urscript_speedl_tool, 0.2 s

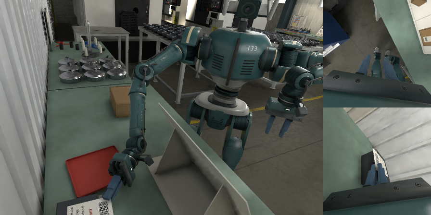R -106 527 384, -28 15 -95, -24 -97 -8, 6. L 448 402 600, -1 100 0, -94 0 35, 36. Base. Camera 1454, 4 49 87, 100 -9 0

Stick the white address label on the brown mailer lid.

speedl(in_tool([0.000, 0.000, 0.000, 0.00, 0.00, 0.00]), a=5) # right
rq_move(255) # right
speedl(in_tool([0.000, 0.000, 0.000, 0.00, 0.00, 0.00]), a=5) # left
rq_move(172) # left
set_base([0.000, 0.000, 0.00])
